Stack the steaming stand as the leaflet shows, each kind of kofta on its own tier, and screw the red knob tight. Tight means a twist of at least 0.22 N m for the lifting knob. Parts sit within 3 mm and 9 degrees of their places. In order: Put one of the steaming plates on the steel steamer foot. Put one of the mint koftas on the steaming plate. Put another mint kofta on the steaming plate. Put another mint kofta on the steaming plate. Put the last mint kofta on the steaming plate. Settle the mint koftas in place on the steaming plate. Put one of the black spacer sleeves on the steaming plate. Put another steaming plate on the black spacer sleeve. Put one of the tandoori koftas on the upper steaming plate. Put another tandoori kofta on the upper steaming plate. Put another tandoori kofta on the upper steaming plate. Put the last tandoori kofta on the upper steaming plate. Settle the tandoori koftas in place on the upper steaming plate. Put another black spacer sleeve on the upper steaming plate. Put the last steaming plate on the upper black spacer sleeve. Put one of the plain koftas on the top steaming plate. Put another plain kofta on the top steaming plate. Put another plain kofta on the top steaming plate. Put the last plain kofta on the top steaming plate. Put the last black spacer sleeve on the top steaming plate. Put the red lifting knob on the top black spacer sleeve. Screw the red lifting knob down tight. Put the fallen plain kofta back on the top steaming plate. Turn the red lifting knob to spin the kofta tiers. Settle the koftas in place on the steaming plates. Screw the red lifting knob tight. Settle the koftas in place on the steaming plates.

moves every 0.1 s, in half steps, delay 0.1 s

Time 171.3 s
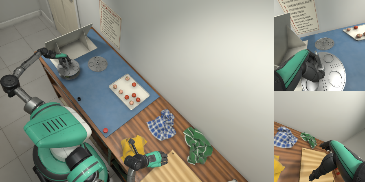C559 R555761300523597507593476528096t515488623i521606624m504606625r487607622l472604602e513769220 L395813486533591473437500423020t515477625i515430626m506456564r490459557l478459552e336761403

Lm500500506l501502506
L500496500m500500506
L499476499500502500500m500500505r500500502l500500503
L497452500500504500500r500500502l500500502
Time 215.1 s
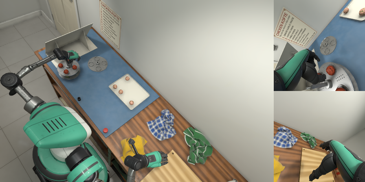C559 R555761300523597507593476528096t515488623i521606624m504606625r487607622l472604602e513769220 L410800485483597518428500430033t514486625i515420626m507456574r490459566l479461559e338756404

hold
L500500500
hold
hold
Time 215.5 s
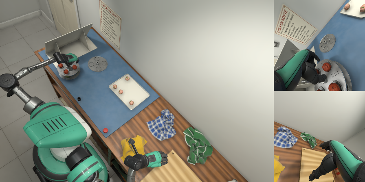C559 R555761300523597507593476528096t515488623i521606624m504606625r487607622l472604602e512769220 L408802483482597518431500427033t514486625i515420626m507456574r490459566l479461559e336754401

L501518501499500501500t501497500i500503500
L504536504t500495500i500504500m500500499
L504546504t500497500i500502500m499500500
L503540503t500499500i500501500
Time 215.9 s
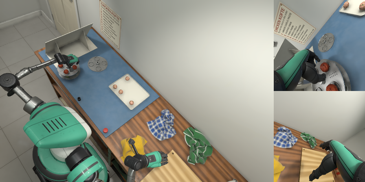C559 R555761300523597507593476528096t515488623i521606624m504606625r487607622l472604602e512769220 L409807483481597517431499427029t515483625i515423626m506456574r490459566l479461559e337755402

L501526499
hold
Lm501500500
hold
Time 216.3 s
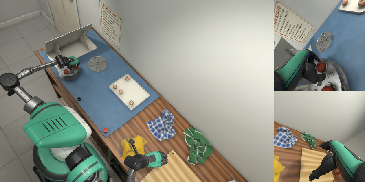C559 R555761300523597507593476528096t515488623i521606624m504606625r487607622l472604602e512769220 L409812483481597517431500427028t515483625i515423626m506456574r490459566l479461559e337755403

Lt500495500i500506500
hold
Lt500495500i500506500
Lt500495500i500506500
Lt500495500i500502500
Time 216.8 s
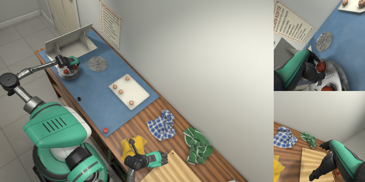C559 R555761300523597507593476528096t515488623i521606624m504606625r487607622l472604602e512769220 L409812483481597517431500427022t515479625i515428626m507456574r490459566l479461559e337755403

Lt500497499i500505499m500500499
Lm500500498r500500498l500500498
Lm500500497r500500497
Lm500500497l500500498
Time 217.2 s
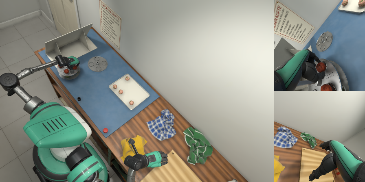C559 R555761300523597507593476528096t515488623i521606624m504606625r487607622l472604602e512769220 L409812483481597517431500427020t515478624i515429626m507456573r490459565l479461559e337755403

hold
hold
hold
Lm500500499r500499499l500499499
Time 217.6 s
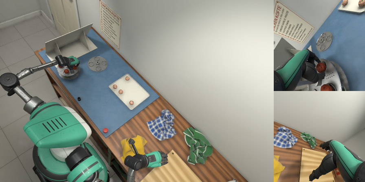C559 R555761300523597507593476528096t515488623i521606624m504606625r487607622l472604602e512769220 L409812483481597517431500427021t515478624i515430626m507456570r490460563l479461557e337755403

hold
hold
hold
hold
